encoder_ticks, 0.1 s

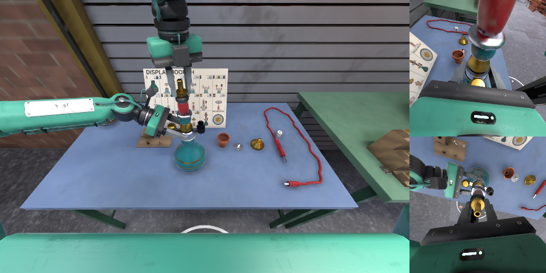R joints 145 4 -120 91 -33 75 39, 479 66 348, 0 1 -100, 43 -90 -1, 31. L joints 102 56 -110 120 -29 32 -71, 480 73 187, -6 -90 -43, -100 6 0, 53. Torso joints 473. Base. Head 0 48. Camera 130 1 543, 67 0 -74, 0 -100 0
3694,2088,687,3082,1676,2898,2488,31,3211,2684,791,3411,1723,2413,1240,53,473,0,0,2048,2048,2594

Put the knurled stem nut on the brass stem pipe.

3734,2057,629,3077,1741,2875,2760,0,3215,2679,779,3409,1710,2410,1246,43,473,0,0,2048,2048,2594
